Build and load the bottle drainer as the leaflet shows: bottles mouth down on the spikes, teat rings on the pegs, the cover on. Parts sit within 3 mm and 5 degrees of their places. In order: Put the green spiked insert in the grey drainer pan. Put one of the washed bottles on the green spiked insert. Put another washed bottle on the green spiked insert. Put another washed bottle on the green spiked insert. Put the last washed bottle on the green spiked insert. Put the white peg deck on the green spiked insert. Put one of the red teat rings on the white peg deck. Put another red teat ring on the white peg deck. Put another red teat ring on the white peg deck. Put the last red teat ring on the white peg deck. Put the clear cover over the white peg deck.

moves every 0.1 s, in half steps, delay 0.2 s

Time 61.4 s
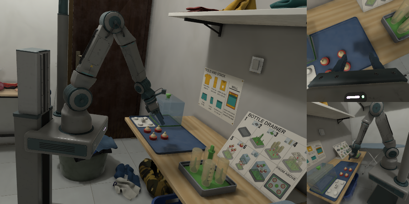C517 R524621570559581504508499400067e450499544

R448526600500486500500
R448526600500486500500
R450524600500486500500
R450526598500486500500
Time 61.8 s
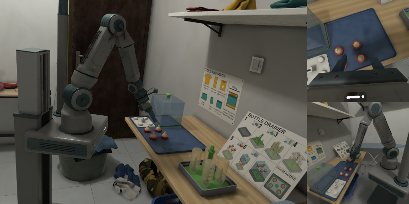C517 R513626590558581509517499401067e451502553

R448526598500486500500
R448526600500486500500
R448524600500488500500e491528559
R450524600502488501500e491530559
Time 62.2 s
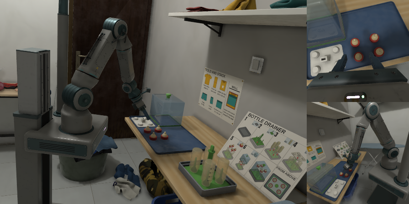C517 R504631607557581514525499403067e451507564

R448526600502486501500
R453524591500486500500
R458520580500488500500
R471512553
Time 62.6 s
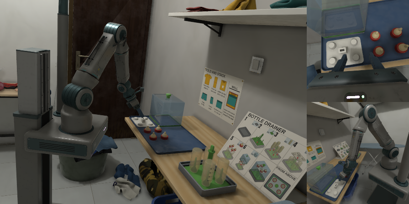C517 R493636628556581519534499406067e449513576

R486506522
hold
hold
R520518508503498499484
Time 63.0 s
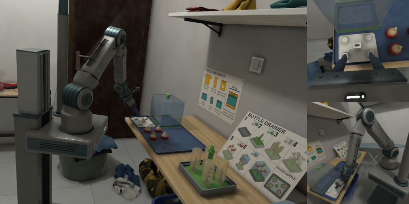C517 R488638637555581521537499407067e449516580

R539536516
R552552520
R551550519
R540538514
